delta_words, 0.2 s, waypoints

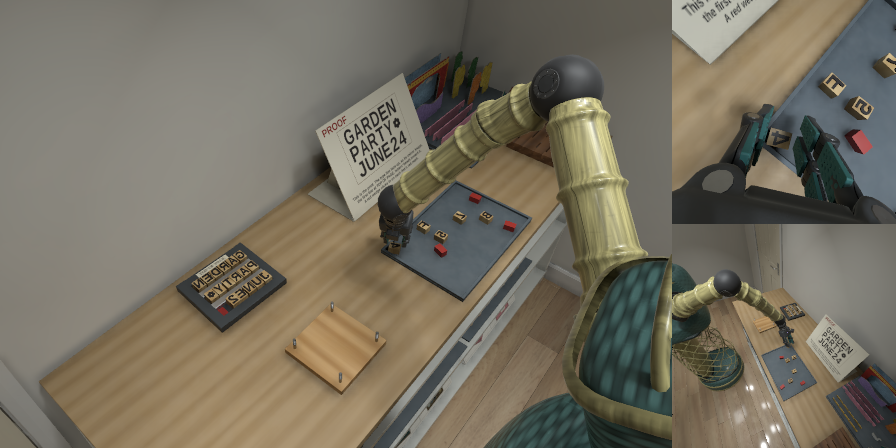R 175 1085 1041, 12 91 41, 96 0 -29, 38. Base. Camera 1149, 0 71 71, 100 -1 0

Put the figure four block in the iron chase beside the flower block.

R down 11 near 1 B500500500
